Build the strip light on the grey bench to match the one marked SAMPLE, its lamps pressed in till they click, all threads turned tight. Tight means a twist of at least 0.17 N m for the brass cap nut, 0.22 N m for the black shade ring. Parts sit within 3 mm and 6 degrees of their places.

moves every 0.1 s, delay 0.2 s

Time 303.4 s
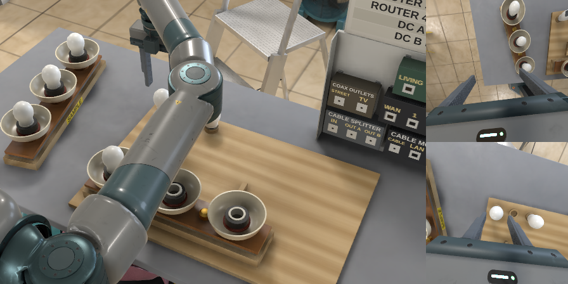C544 R463738547500600500593500463062e488677465 L349680547500600500591500458128e289617487

R500531499
R500526498
R500516499501500500500
R500509498
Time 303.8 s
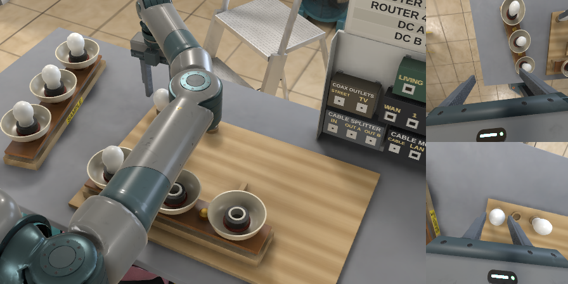C544 R462748547500600499593500463062e488682465 L349680548500600500591500458128e289617487

hold
R501500498500500500473
hold
hold
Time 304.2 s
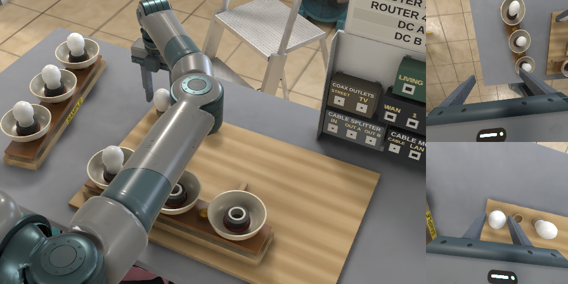C544 R462751547500600500593500463059e489684465 L349680547500600500591500458128e289617487

R500499499
hold
hold
hold
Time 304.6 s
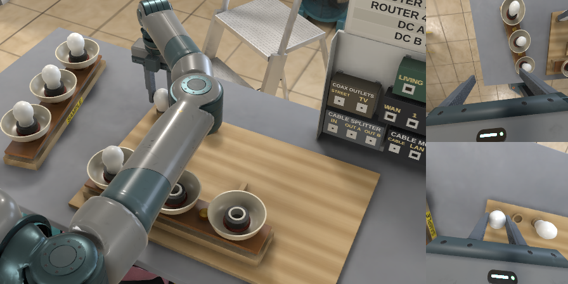C544 R462751547500600500593500463046e488684465 L349680547500600500591500458128e289617487

R500491498
R501481497
R501464493
R502452485
R504445470
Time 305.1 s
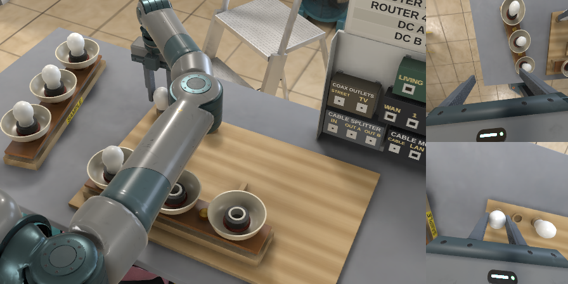C544 R462750547500600500593500463046e488683465 L349680548500600500591500458128e289617487

R507445453
R510452437
R511461425
R512471417
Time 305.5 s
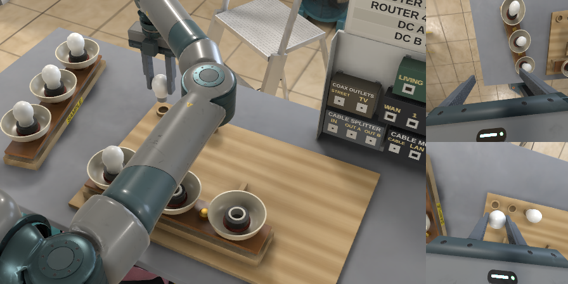C544 R463736542500600501593500463046e497674461 L349680548500600500591500458128e289617487

R512479413
R512486412
R512492410
R513498410e545499446
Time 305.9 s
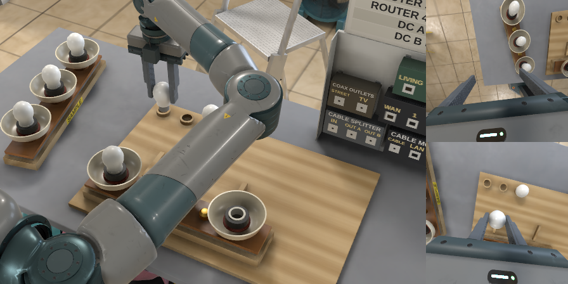C544 R467723515501600502593500463046e516669446 L350680547500600500591500458128e289617487

R513502410e542502445
R512507412e538505445
R511510417e533509448
R509513430e526508455
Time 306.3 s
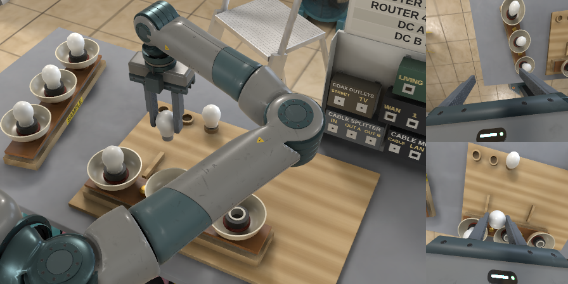C544 R471721487501600501593500463046e532669429 L349680547500600500591500458128e289617487

R507513446
R504510464
R502507479
R501503489
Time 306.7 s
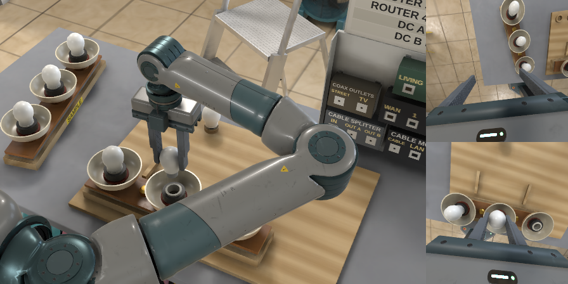C544 R474725464500600501593500463046e541671413 L350680547500600500591500458128e289617487

hold
hold
hold
hold
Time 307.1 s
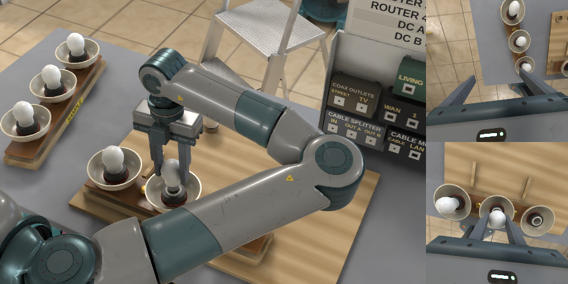C544 R475726459500600500593500463046e543672410 L350680547500600500591500458128e289617487

hold
hold
hold
hold
R499500500
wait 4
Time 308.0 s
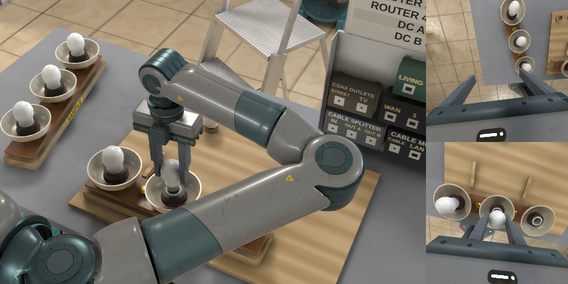C544 R475727459500600500593500463046e543672410 L350680547500600500591500458128e289617487

hold
R500501500
R500502500
R500504500
R500505499
R500506499
R500507499
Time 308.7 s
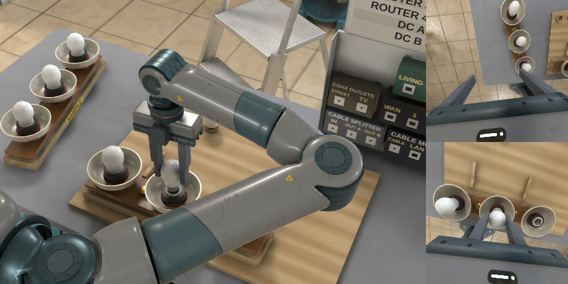C544 R475728459500600500593500463046e543673410 L350680547500600500591500458128e289617487

R499507499
R499507499
hold
hold
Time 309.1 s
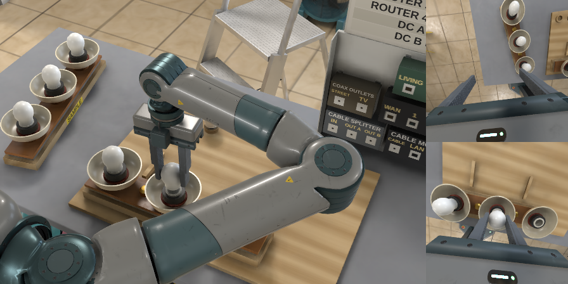C544 R475730459500600500593500463046e543674410 L350680547500600500591500458128e289617487

hold
hold
R500500499
R500502499
R500505499
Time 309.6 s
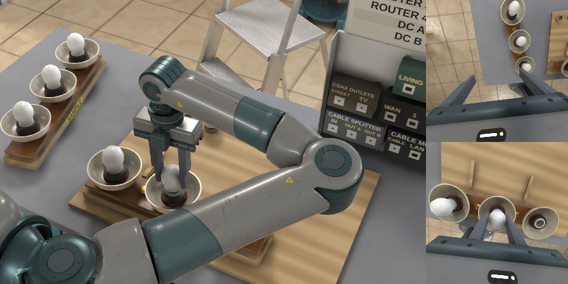C544 R475731459500600500593499463046e543675410 L350680547500600500591500458128e289617487

R500506499
R499506499
R499506499
R499506500
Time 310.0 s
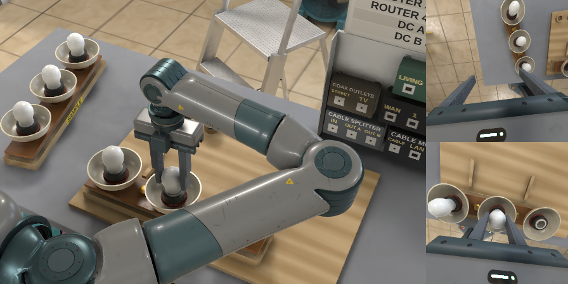C544 R475733459500600500593500463046e543676410 L350680547500600500591500458128e289617487

R499509500
hold
R500506500
R499503500
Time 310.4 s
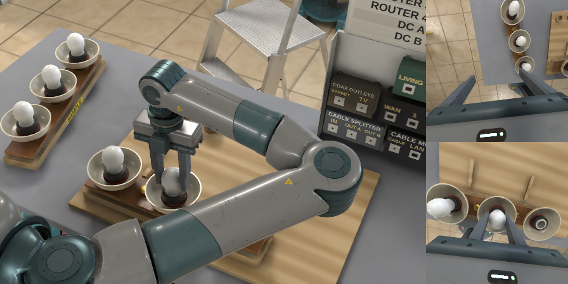C544 R475733459501600500593499463046e543676410 L349680547500600500591500458128e289617487

R499500500
R499498500
R499496500
hold
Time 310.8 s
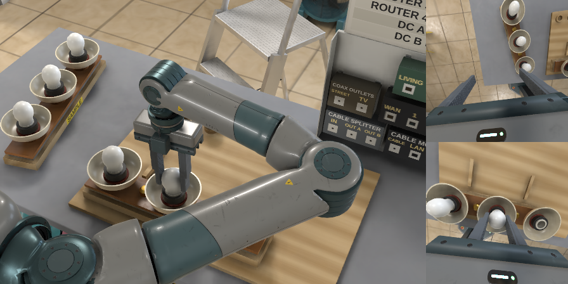C544 R475733459501600500593499463046e543676410 L350680547500600500591500458128e289617487

hold
hold
R499499499500500500500
hold
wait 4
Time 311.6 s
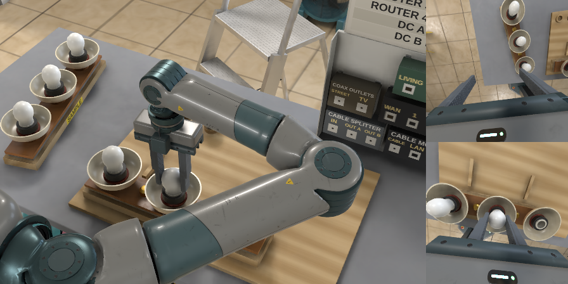C544 R475733459501600499593499463046e543676410 L350680547500600500591500458128e289617487

hold
R500499499
R500499499500500500516
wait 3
R500499499
R500492499501500500500
R499482500
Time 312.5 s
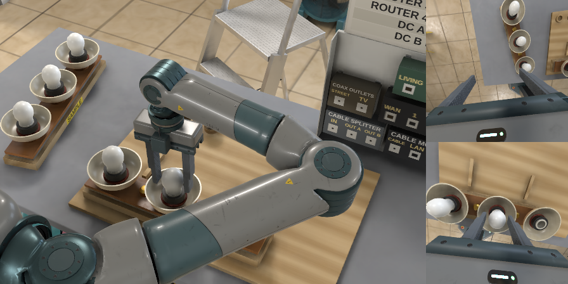C544 R475733459501600499593499463062e543676410 L350680547500600500591500458128e289617487

R499471500
R500465502
R503468510
R507474522
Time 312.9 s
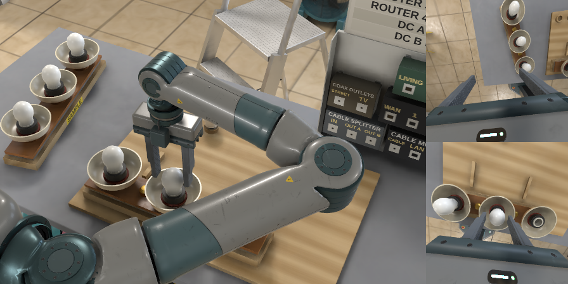C544 R475727459501600500593499463062e543674410 L350680547500600500591500458128e289617487

R511485540e491494518
R516492557e487499526
R520501569e484502531
R521507574501500500500
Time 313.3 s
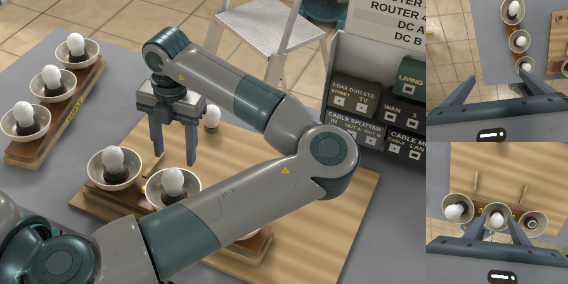C544 R477719468500600500593500463062e541670413 L350680547500600500591500458128e289617487

R522512576
R522516577
R522520576
R522524575
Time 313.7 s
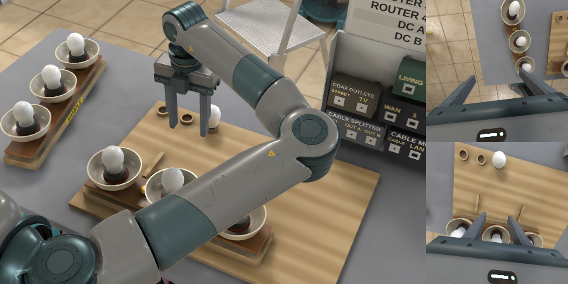C544 R483721489499600499593500463062e535671424 L350680548500600500591500458128e289617487

R521527571
R520530566
R517528553
R513524540
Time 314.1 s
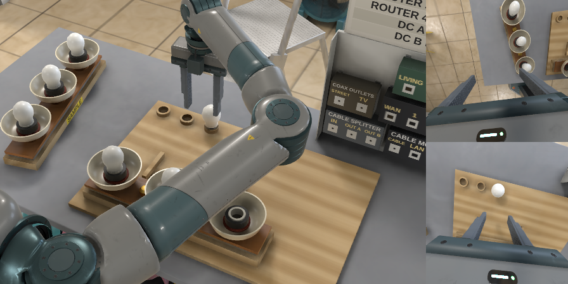C544 R490729516499600499593501463062e525675438 L350680548500600500591500458128e289617487

R508517525
R505510514
R503505506
hold
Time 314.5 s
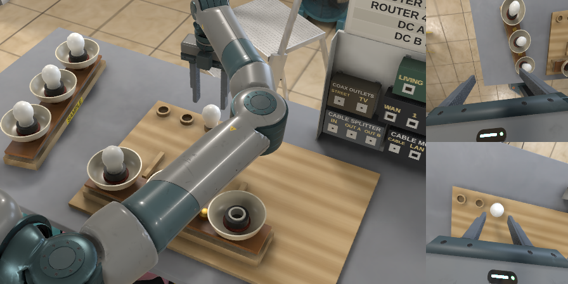C544 R494737529499600499593500463062e517678447 L349680548500600500591500458128e289617487

hold
hold
hold
R500505500
R501512500
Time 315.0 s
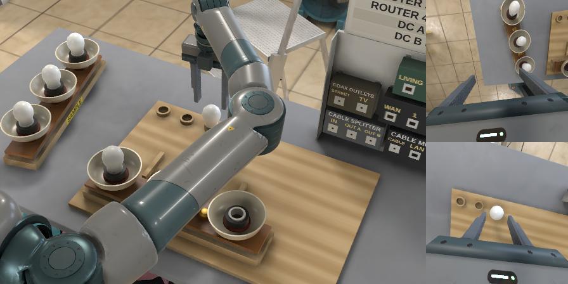C544 R495738531500600500593500463062e516679448 L349680547500600500591500458128e289617487

R501523500
R501531500
R500531499
R500525499
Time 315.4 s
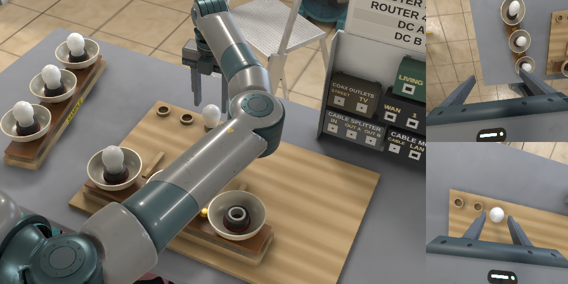C544 R495742531500600500593500463062e516681448 L349680547500600500591500458128e289617487

R500516498
R500508498
R500504498
R500501499500500500472
